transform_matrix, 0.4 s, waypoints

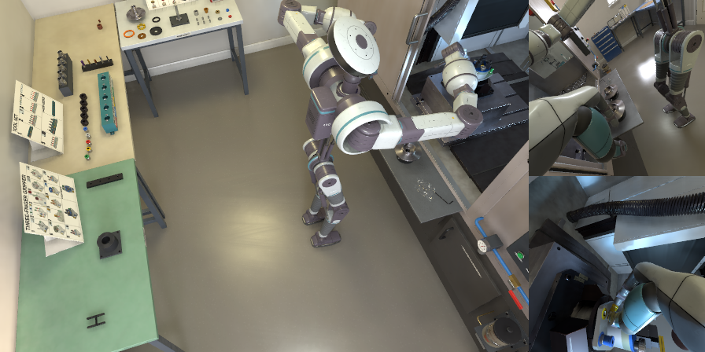R 830 198 295, 59 -34 -74, 50 87 0, 5, tips 22 41 153, 23 78 155, 9 55 85. L 369 419 201, 2 1 -100, -6 100 1, 19, tips 22 -31 153, 23 -85 155, 9 -55 93. Base. Camera -615 -1071 1805, 11 52 -84, 96 -28 -5
right matrix: -0.638 0.501 0.585 0.830 0.369 0.866 -0.339 0.198 -0.676 0.000 -0.737 0.295; gripper: 0.005; thumb: 0.022 0.041 0.153; index: 0.023 0.078 0.155; middle: 0.009 0.055 0.085
left matrix: -0.998 -0.062 0.025 0.369 -0.062 0.998 0.008 0.419 -0.025 0.006 -1.000 0.201; gripper: 0.019; thumb: 0.022 -0.031 0.153; index: 0.023 -0.085 0.155; middle: 0.009 -0.055 0.093
base: 0.000 0.000 0.000

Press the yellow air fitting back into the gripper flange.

right matrix: -0.638 0.501 0.585 0.832 0.369 0.866 -0.339 0.198 -0.676 -0.001 -0.737 0.292; gripper: 0.003; thumb: 0.022 0.042 0.153; index: 0.023 0.076 0.155; middle: 0.009 0.055 0.086
left matrix: -0.998 -0.062 0.024 0.369 -0.062 0.998 0.008 0.419 -0.025 0.007 -1.000 0.201; index: 0.022 -0.085 0.154
